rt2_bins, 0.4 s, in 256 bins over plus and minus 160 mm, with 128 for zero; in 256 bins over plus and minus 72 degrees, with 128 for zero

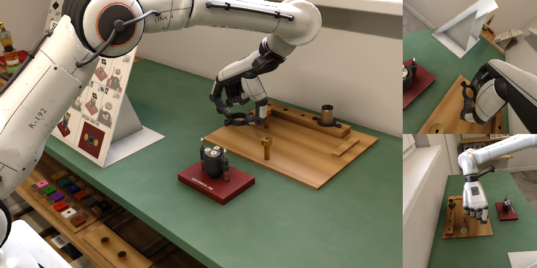R 690 17 58, -1 1 -100, -9 100 1, 24, tips 24 36 154, 24 98 156, 9 64 89, -14 61 80, -31 59 72. Base. Camera -20 -633 566, 58 65 -49, 71 -70 -8

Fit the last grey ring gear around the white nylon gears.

0 99 115 141 128 129 98 239 128 128 128 128 128 128 128 128 128 128 128 128 128 128 128 128 128 128
